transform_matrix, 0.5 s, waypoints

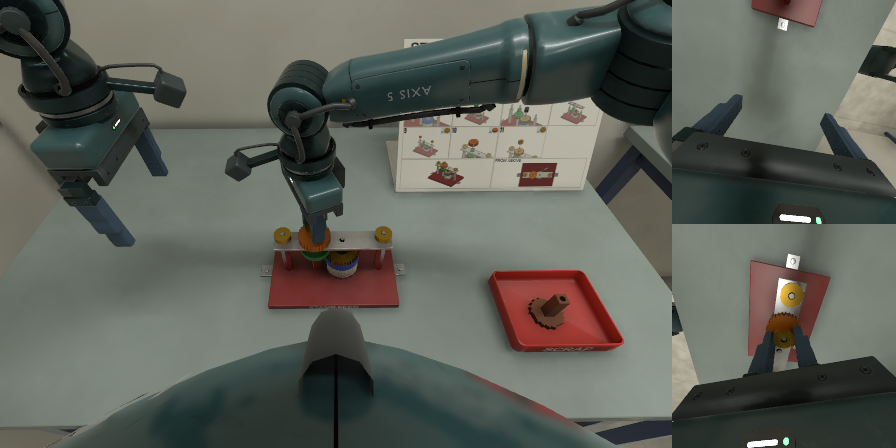R 423 34 127, 0 0 -100, 91 41 0, 26. L 390 244 221, 0 0 -100, -100 -1 0, 110. Base. Head 0 50. Camera 106 0 511, 64 0 -77, 0 -100 0
right matrix: -0.411 0.912 -0.001 0.423 0.912 0.411 -0.002 0.034 -0.001 -0.002 -1.000 0.127; gripper: 0.026
left matrix: 0.015 -1.000 -0.002 0.390 -1.000 -0.015 0.003 0.244 -0.003 0.002 -1.000 0.221; gripper: 0.110
base: 0.000 0.000 0.000
head: 0.000 0.871

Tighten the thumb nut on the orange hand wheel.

right matrix: 0.708 0.706 -0.002 0.424 0.706 -0.708 0.000 0.034 -0.001 -0.002 -1.000 0.128; gripper: 0.016
left matrix: 0.015 -1.000 0.003 0.390 -1.000 -0.015 -0.003 0.244 0.003 -0.003 -1.000 0.222
head: -0.009 0.863
